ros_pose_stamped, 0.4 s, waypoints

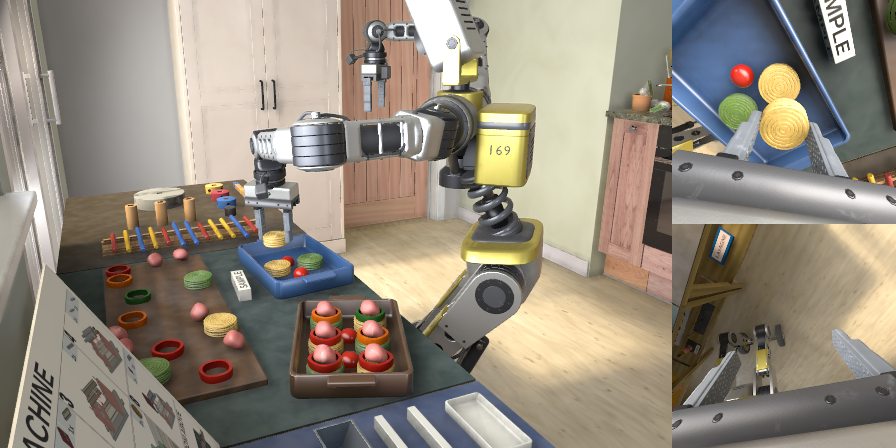R 349 -307 311, 0 0 -100, 0 -100 0, 110. L 384 277 87, 1 -8 -100, 100 5 0, 53. Base. Camera -219 1364 502, 37 -88 -30, -92 -38 -2
right_pose: {position: {x: 0.3492, y: -0.3075, z: 0.3108}, orientation: {x: 1.000, y: 0.000, z: 0.000, w: 0.000}}
right_gripper: {position: 0.1100}
left_pose: {position: {x: 0.3843, y: 0.2771, z: 0.0867}, orientation: {x: 0.689, y: 0.724, z: -0.028, w: 0.031}}
left_gripper: {position: 0.0531}
base: {forward: 0.0000, left: 0.0000, turn_left: 0.000}

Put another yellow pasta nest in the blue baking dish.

right_pose: {position: {x: 0.3492, y: -0.3075, z: 0.3107}, orientation: {x: 1.000, y: 0.000, z: 0.000, w: 0.000}}
left_pose: {position: {x: 0.3776, y: 0.1969, z: 0.0528}, orientation: {x: 0.688, y: 0.724, z: -0.030, w: 0.032}}
left_gripper: {position: 0.0517}
